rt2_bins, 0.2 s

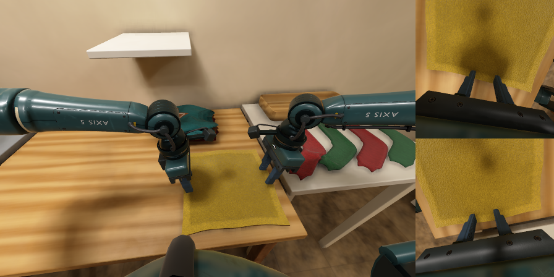R 378 -223 812, 1 15 -99, 100 -3 0, 40. L 385 6 812, -1 -15 -99, -100 2 1, 41. Base. Head -8 40. Camera 113 -12 1190, 76 -11 -64, -14 -99 0

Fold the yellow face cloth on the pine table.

0 127 129 126 128 128 128 163 130 127 126 128 128 128 160 128 128 128 128 128
